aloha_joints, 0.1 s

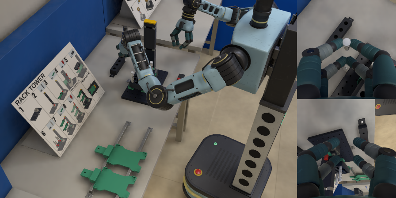R joints 44 36 -39 118 -107 101 66, 422 -88 155, 3 37 -93, -100 8 0, 22, tips 19 -19 131, 19 19 131, -19 20 131, -19 -20 131. L joints 48 29 -38 92 55 -75 84, 615 107 155, 46 -42 -78, -68 -73 0, 8, tips 18 12 130, 19 -12 131, -19 -6 130, -19 6 130. Torso joints 621. Base. Camera -171 1162 1117, 38 -61 -70, -85 -53 0
[0.843, 0.507, -0.661, 1.599, 0.960, -1.316, 1.467, 0.07, 0.018, 0.012, 0.130, 0.019, -0.012, 0.131, -0.019, -0.006, 0.130, -0.019, 0.006, 0.130, 0.763, 0.631, -0.683, 2.056, -1.866, 1.755, 1.146, 0.20, 0.019, -0.019, 0.131, 0.019, 0.019, 0.131, -0.019, 0.020, 0.131, -0.019, -0.020, 0.131, 0.621, 0.000, 0.000, 0.000]

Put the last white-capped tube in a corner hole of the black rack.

[0.753, 0.702, -0.524, 1.812, 1.159, -1.404, 1.388, 0.00, 0.018, 0.004, 0.127, 0.019, 0.002, 0.125, -0.019, 0.004, 0.125, -0.019, -0.004, 0.125, 0.764, 0.630, -0.684, 2.056, -1.867, 1.756, 1.146, 0.20, 0.019, -0.019, 0.131, 0.019, 0.019, 0.130, -0.019, 0.020, 0.131, -0.019, -0.020, 0.131, 0.621, 0.000, 0.000, 0.000]
